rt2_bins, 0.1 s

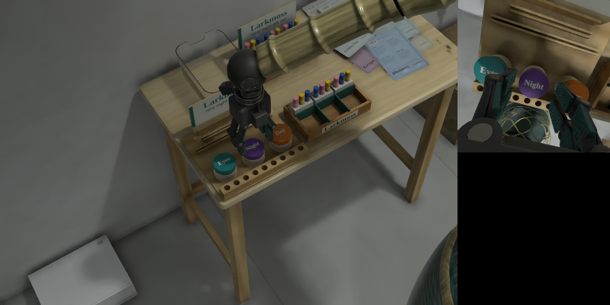R 677 217 94, -1 0 -100, 17 -98 0, 63. Camera -191 521 1324, 56 -16 -81, -35 -93 -6

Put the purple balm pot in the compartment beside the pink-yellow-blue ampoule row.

0 127 129 124 128 128 128 111
